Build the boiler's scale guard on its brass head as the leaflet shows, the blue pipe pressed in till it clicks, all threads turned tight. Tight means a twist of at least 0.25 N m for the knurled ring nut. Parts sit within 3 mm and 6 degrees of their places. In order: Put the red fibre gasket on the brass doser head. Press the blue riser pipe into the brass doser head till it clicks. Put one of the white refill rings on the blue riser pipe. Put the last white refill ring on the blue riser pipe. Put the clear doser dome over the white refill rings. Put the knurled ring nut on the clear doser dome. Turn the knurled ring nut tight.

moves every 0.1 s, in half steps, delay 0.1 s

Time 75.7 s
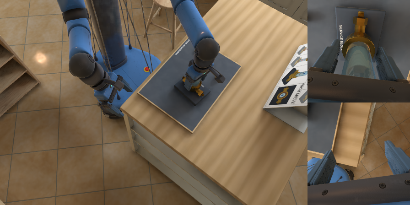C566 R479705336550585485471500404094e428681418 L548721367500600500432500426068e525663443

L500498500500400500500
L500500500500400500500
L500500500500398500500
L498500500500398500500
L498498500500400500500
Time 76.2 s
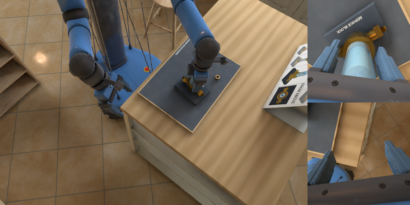C566 R479705336550585485471500404094e428681418 L548721367499600500521500402068e525663444

L500498500502400500500
L500498500502398500500
L500498500500398500500
L500500502500400500500
L500500502500400500500
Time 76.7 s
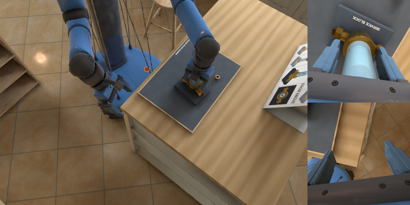C566 R479705336550585485471500404094e428681418 L548720367500600500592500462068e525663444

L500498500500398500500
L500498500500398500500
L500498500502400500500
L500500500502400500500
L500500500500398500500
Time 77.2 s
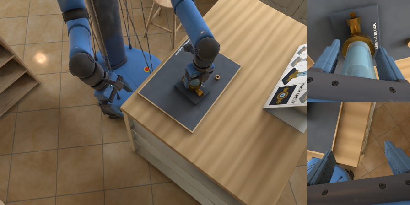C566 R479705336550585485471500404094e428681418 L548720367500600500584500554068e525663443

L500500500500398500500
L500498500500400500500
L500498500500400500500
L499500502500398500500
L499500502500398500500
